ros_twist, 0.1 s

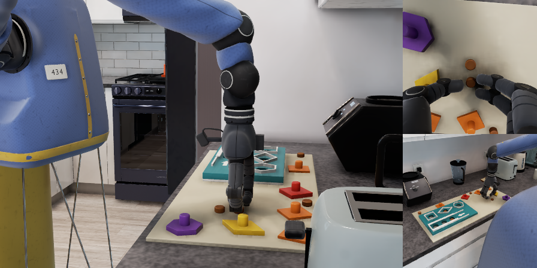R 778 -198 22, 1 0 -100, -31 95 0, 22, tips 0 -23 158, 15 21 160, -15 22 160. Camera 1178 -1111 370, -46 87 -19, 88 47 0

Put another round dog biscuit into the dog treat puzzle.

twist: {linear: {x: -0.002, y: -0.001, z: -0.014}, angular: {x: 0.00, y: 0.00, z: 0.00}}
gripper: {position: 0.022}
thumb: {thumb_x: 0.000, thumb_y: 0.000, thumb_z: 0.000}
index: {index_x: 0.000, index_y: 0.000, index_z: 0.000}
middle: {middle_x: 0.000, middle_y: 0.000, middle_z: 0.000}
